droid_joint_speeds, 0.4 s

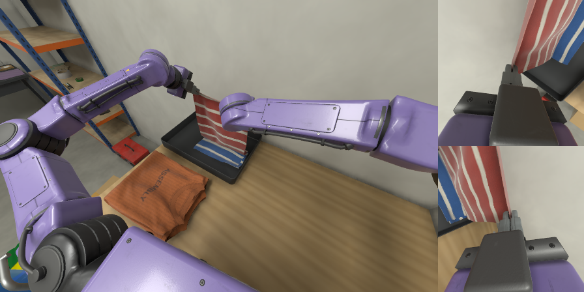R joints 131 -1 68 90 -90 -75 35, 575 116 1139, 85 10 -51, 52 -10 85, 6. L joints 123 72 75 105 -78 -68 -45, 615 334 1150, 75 -13 -65, -64 12 -76, 2. Torso joints 731. Base. Head 22 48. Camera 125 29 1445, 62 25 -74, 38 -93 0

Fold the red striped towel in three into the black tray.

[-0.04, -0.06, -0.01, 0.24, 0.11, -0.01, 0.29, 0.95, -0.04, 0.32, -0.09, 0.36, -0.02, -0.13, 0.07, 1.00, -0.001, 0.000, 0.000, 0.000, 0.00, 0.00]
